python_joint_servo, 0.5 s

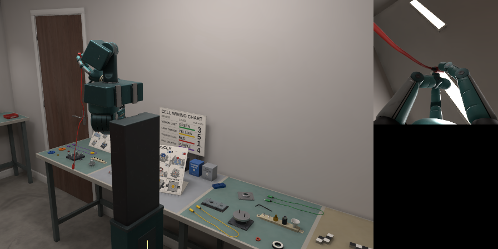R joints 53 60 140 51 -90 -16, 430 -153 1692, 63 34 70, -77 41 49, 17, tips 0 22 124, 13 8 156, -11 6 153. Torso joints 812. Base. Camera -961 834 1805, 55 -79 -28, -81 -58 3
arm.servo_j([0.919, 1.047, 2.451, 0.883, -1.570, -0.282])
arm.gripper.move(0.017)
arm.move_thumb(0.000, 0.022, 0.124)
arm.move_index(0.013, 0.008, 0.156)
arm.move_middle(-0.011, 0.006, 0.153)
torso.move(0.812)
base.move(0.000, 0.000, 0.000)

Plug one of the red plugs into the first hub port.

arm.servo_j([0.915, 1.045, 2.447, 0.880, -1.568, -0.287])
arm.gripper.move(0.002)
arm.move_index(0.001, 0.001, 0.150)
arm.move_middle(0.003, -0.001, 0.145)
base.move(0.014, 0.000, -0.017)
